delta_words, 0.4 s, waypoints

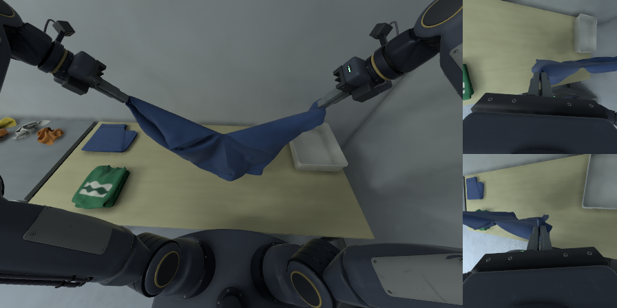R 259 253 378, -33 87 36, 94 31 12, 3. L -319 252 407, 42 85 32, 91 -36 -21, 4. Base. Head 3 52. Camera 825, 0 79 61, 100 0 0

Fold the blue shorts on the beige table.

R left 3 up 1 away 1 tipaway 0 close 3 L left 4 down 1 away 2 tipaway 0 close 1 B530570500 E500500
